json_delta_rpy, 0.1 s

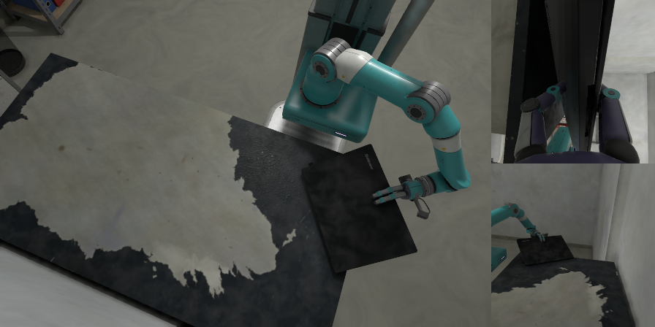R 395 259 81, 58 -80 -13, 8 -10 99, 12, tips 0 -15 121, 10 11 124, -10 11 124. Camera 768 -6 979, -35 -13 -93, -37 93 0

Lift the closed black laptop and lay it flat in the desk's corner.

{"arm": {"position": {"x": 3.7, "y": -3.6, "z": 9.1}, "grip": 0.00}}
